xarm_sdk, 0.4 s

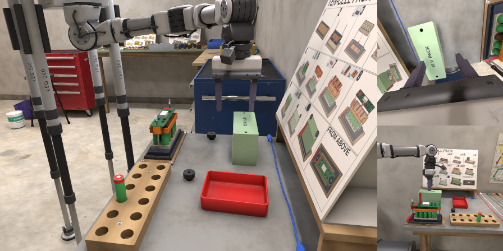R 858 115 124, 0 0 -100, -76 -65 0, 68. Camera 1273 -373 327, -72 59 -37, 64 77 -3
arm.set_servo_cartesian([858.2, 115.1, 123.6, -179.7, 0.0, -49.1])
arm.set_gripper_position(524)

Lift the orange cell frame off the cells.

arm.set_servo_cartesian([786.5, 52.9, 138.6, -179.8, 0.0, -49.1])
